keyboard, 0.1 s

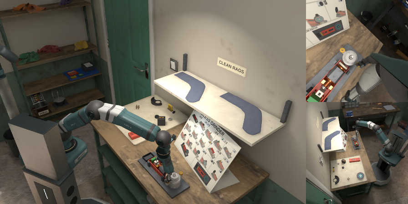R 26 1014 950, -32 81 50, 44 59 -67, 96, tips 15 -12 123, 21 102 125, 4 105 125. Base. Camera 1139, -1 54 84, 100 2 0

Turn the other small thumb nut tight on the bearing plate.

> d9 w1 e11
